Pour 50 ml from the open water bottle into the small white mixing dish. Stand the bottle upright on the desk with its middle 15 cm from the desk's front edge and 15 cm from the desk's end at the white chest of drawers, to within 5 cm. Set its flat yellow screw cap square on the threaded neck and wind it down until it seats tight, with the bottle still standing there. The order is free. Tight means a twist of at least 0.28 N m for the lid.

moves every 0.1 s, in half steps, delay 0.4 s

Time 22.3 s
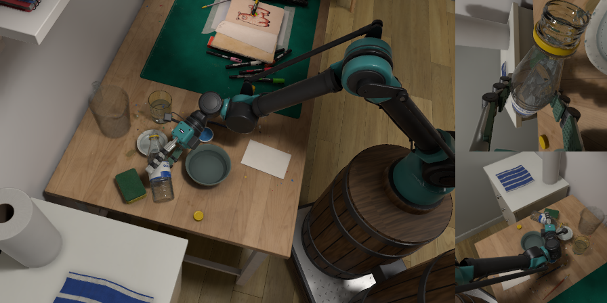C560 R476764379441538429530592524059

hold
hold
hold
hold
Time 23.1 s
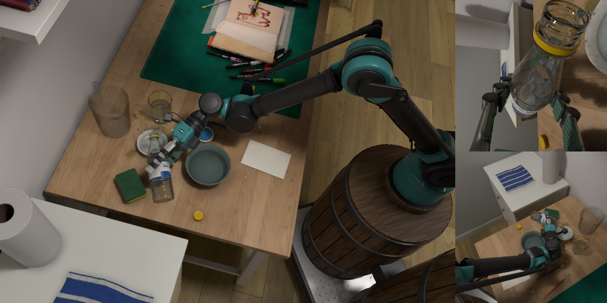C560 R476764379441538429530592524059

hold
hold
hold
hold
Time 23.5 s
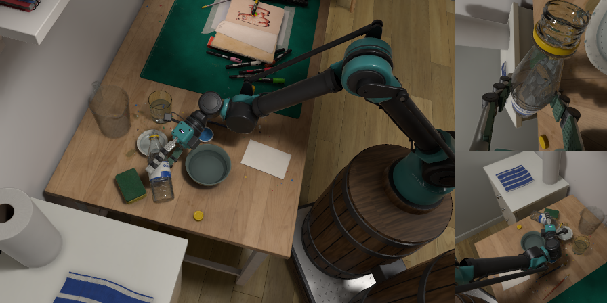C560 R476764379441538429530592524059

hold
hold
hold
hold
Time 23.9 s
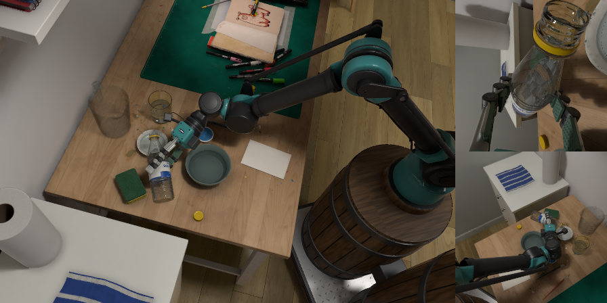C560 R476764379441538429530592524059

hold
hold
hold
hold
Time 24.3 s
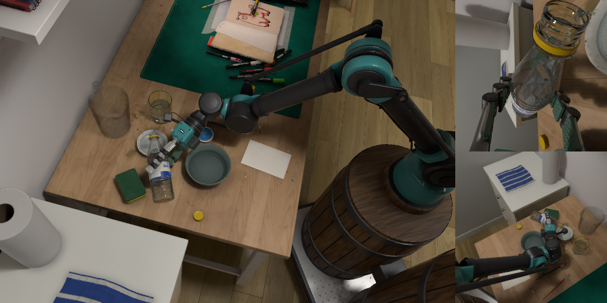C560 R476764379441538429530592524059

hold
hold
hold
hold
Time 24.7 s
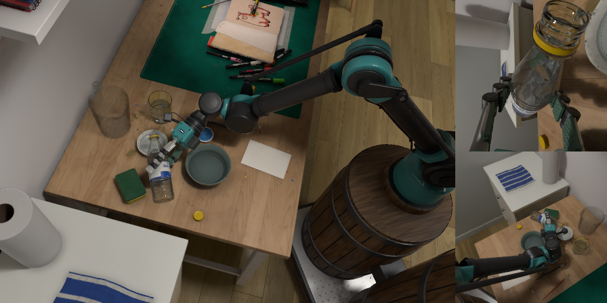C560 R476764379441538429530592524059

hold
hold
hold
hold
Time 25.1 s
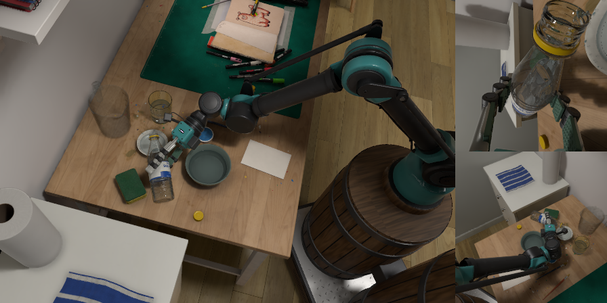C560 R476764379441538429530592524059

hold
hold
hold
hold
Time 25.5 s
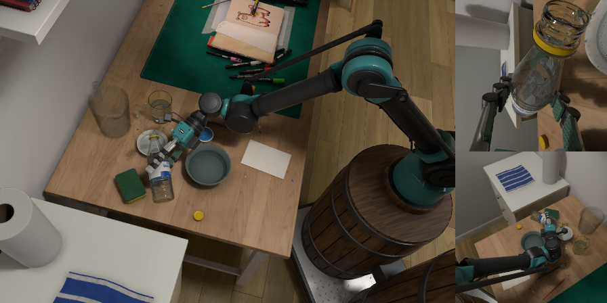C560 R476764379441538429530592524059

hold
hold
hold
hold
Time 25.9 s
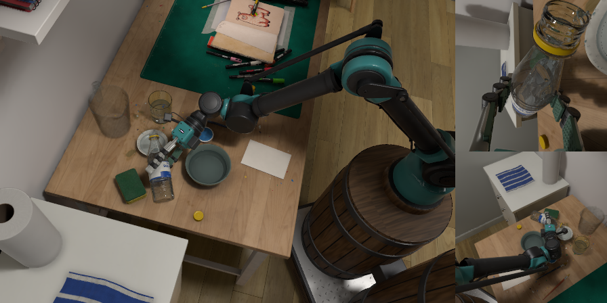C560 R476764379441538429530592524059

hold
hold
hold
hold
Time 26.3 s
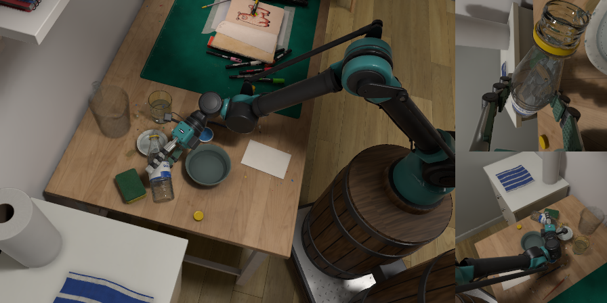C560 R476764379441538429530592524059

hold
hold
hold
hold
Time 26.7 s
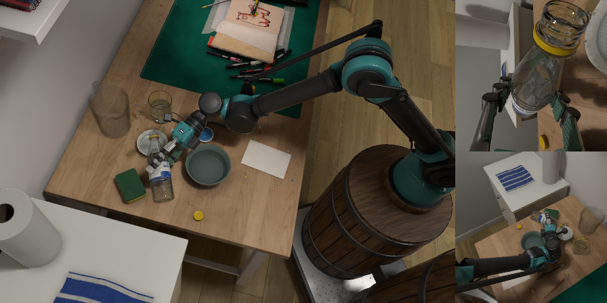C560 R476764379441538429530592524059

hold
hold
hold
hold
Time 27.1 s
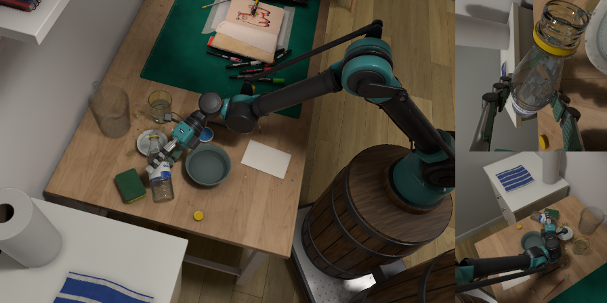C560 R476764379441538429530592524059

hold
hold
hold
hold
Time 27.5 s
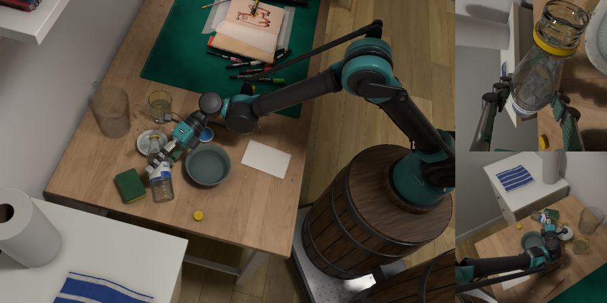C560 R476764379441538429530592524059

hold
hold
hold
hold
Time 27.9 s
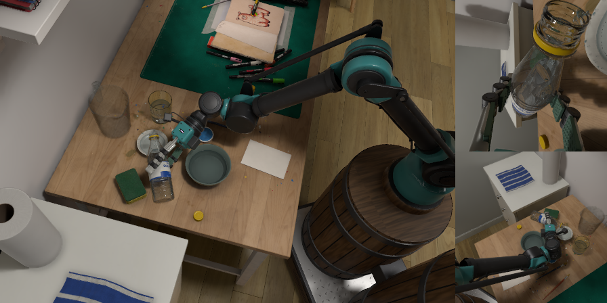C560 R476764379441538429530592524059

hold
hold
hold
hold
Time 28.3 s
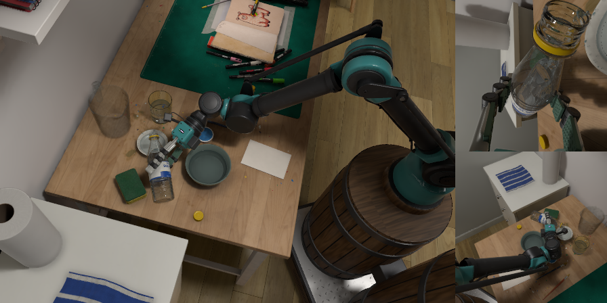C560 R476764379441538429530592524059

hold
hold
hold
hold
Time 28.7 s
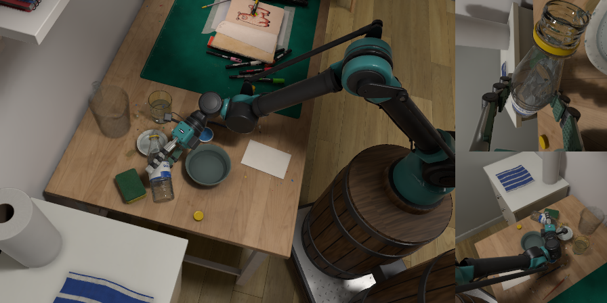C560 R476764379441538429530592524059

hold
hold
hold
hold
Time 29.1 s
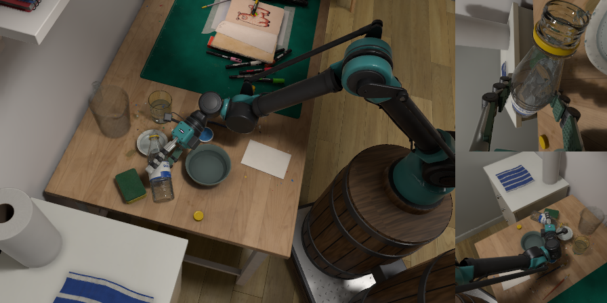C560 R476764379441538429530592524059

hold
hold
hold
hold
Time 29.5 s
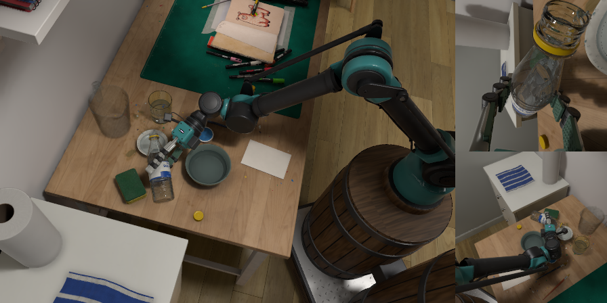C560 R476764379441538429530592524059

hold
hold
hold
hold
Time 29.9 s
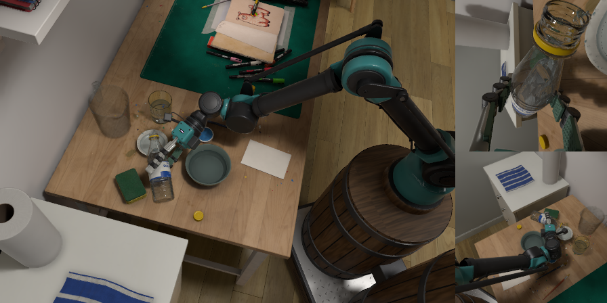C560 R476764379441538429530592524059

hold
hold
hold
hold
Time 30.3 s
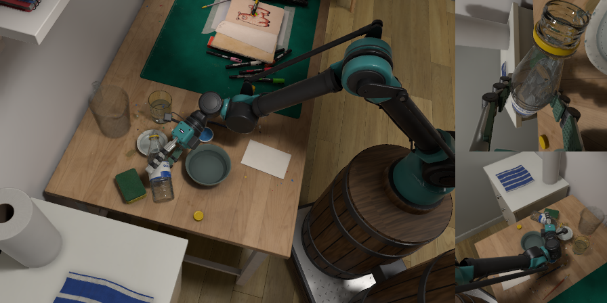C560 R476764379441538429530592524059

hold
hold
hold
hold
